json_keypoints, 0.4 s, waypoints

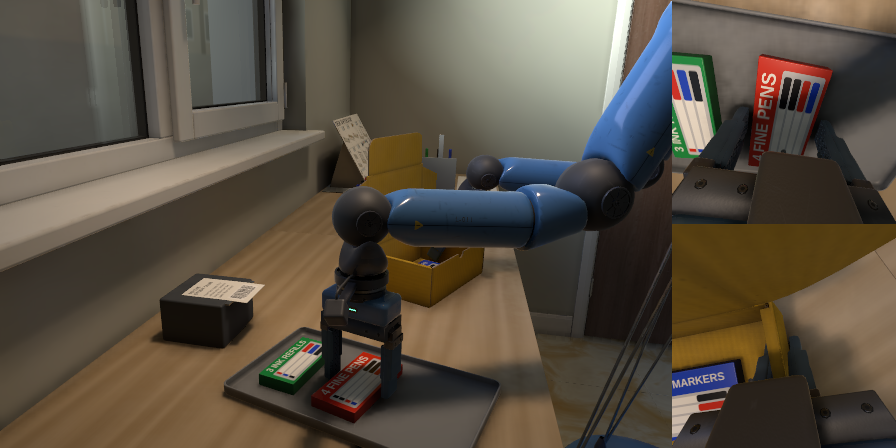R 540 -1 25, 44 -6 -89, -14 -99 0, 14. L 438 548 26, -1 0 -100, -100 2 1, 77. Base. Camera 139 1096 414, 51 -82 -27, -85 -53 1
{"right": {"points": [487.1, 5.9, 132.0, 542.6, 15.4, 24.7, 537.8, -18.0, 24.5]}, "left": {"points": [438.5, 548.0, 145.6, 388.8, 549.2, 26.0, 486.3, 547.6, 25.2]}, "base": [0.0, 0.0, 0.000]}

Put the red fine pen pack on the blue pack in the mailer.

{"right": {"points": [484.3, 6.2, 123.8, 542.1, 12.9, 17.8, 537.7, -16.5, 17.7]}, "left": {"points": [439.2, 547.8, 139.5, 389.6, 549.3, 19.9, 487.1, 547.8, 19.2]}, "base": [-0.1, -0.2, 0.000]}
